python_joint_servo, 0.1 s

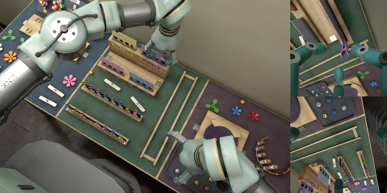R joints 79 59 -75 136 -125 106 94, 365 -219 199, 6 17 -98, -62 78 9, 135, tips 0 -76 146, 65 37 147, -65 38 146. L joints 96 -4 -111 39 -100 98 13, 636 5 185, 0 1 -100, 100 3 0, 47, tips 0 32 147, 28 -15 147, -27 -16 147. Torso joints 409. Base. Camera 224 -139 897, 32 16 -93, 51 -86 3
right.servo_j([1.371, 1.036, -1.310, 2.374, -2.189, 1.850, 1.640])
right.gripper.move(0.135)
right.move_thumb(0.000, -0.076, 0.146)
right.move_index(0.065, 0.037, 0.147)
right.move_middle(-0.065, 0.038, 0.146)
left.servo_j([1.671, -0.073, -1.940, 0.680, -1.746, 1.704, 0.224])
left.gripper.move(0.047)
left.move_thumb(0.000, 0.032, 0.147)
left.move_index(0.028, -0.015, 0.147)
left.move_middle(-0.027, -0.016, 0.147)
torso.move(0.409)
base.move(0.000, 0.000, 0.000)

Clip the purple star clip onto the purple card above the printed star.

right.move_middle(-0.066, 0.038, 0.146)
left.servo_j([1.712, -0.037, -1.932, 0.766, -1.743, 1.714, 0.263])
